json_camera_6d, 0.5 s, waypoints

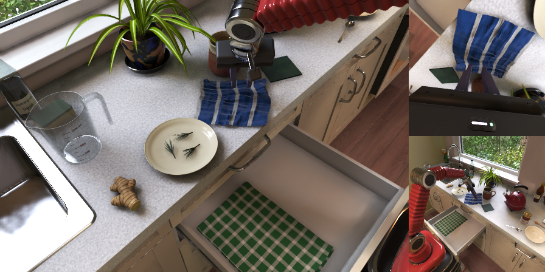R 101 -148 832, 7 29 96, -100 3 6, 30. Camera 882, -7 -65 -76
{"arm": {"position": [0.101, -0.148, 0.832], "rotation": [0.012, 0.957, -0.290, -0.998, 0.031, 0.059], "gripper": 0.030}}

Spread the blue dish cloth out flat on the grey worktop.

{"arm": {"position": [0.036, -0.145, 0.847], "rotation": [0.117, 0.980, 0.158, -0.992, 0.122, -0.023], "gripper": 0.000}}
